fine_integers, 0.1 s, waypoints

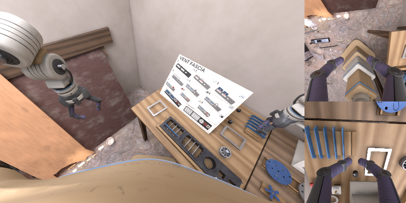R 329 -545 92, 0 1 -100, -71 70 1, 13, tips 0 -15 146, 0 14 146. L 293 297 210, 0 0 -100, 67 -74 0, 50, tips 0 34 146, 0 -33 147. Base. Camera 89 4 608, 58 5 -81, 8 -100 0
32884,-54459,9158,-12163,28952,205,1256,0,-1509,14577,0,1406,14623,29303,29651,20999,-29279,-11329,6,5025,0,3354,14618,0,-3331,14686,0,0,0

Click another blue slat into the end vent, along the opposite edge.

34083,-58613,6117,-11434,29256,-66,1230,0,-1453,14590,0,1362,14615,29318,29649,20994,-29272,-11326,13,5009,0,3475,14613,0,-3337,14680,-4,-4,8
